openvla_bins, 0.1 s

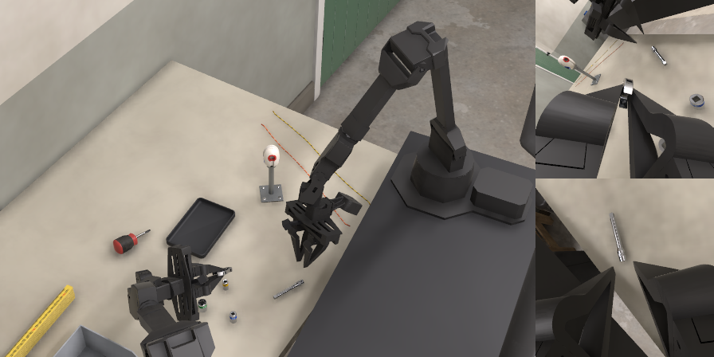R 77 170 1882, -15 89 43, -53 -44 73, 23. L -100 190 1810, 69 -18 70, 11 98 14, 7. Camera 2268, 0 -70 -72

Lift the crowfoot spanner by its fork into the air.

128 128 129 128 128 128 92 128 128 128 128 128 128 9
